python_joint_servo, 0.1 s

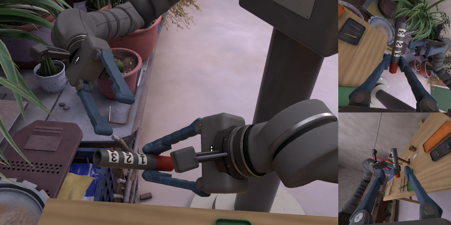R joints 48 17 -43 86 -89 59 -17, 585 118 244, 7 99 -11, 57 -13 -81, 60. L joints 77 71 -80 110 -81 49 -3, 562 226 210, 39 -69 -61, -41 -72 56, 24. Camera 715 544 637, -36 -65 -67, -87 49 0
right.servo_j([0.832, 0.300, -0.753, 1.503, -1.561, 1.034, -0.297])
right.gripper.move(0.060)
left.servo_j([1.347, 1.243, -1.395, 1.915, -1.414, 0.864, -0.047])
left.gripper.move(0.024)

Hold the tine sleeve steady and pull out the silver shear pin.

right.servo_j([0.858, 0.215, -0.791, 1.430, -1.594, 0.985, -0.286])
left.servo_j([1.317, 1.267, -1.371, 1.917, -1.339, 0.833, -0.094])
left.gripper.move(0.000)
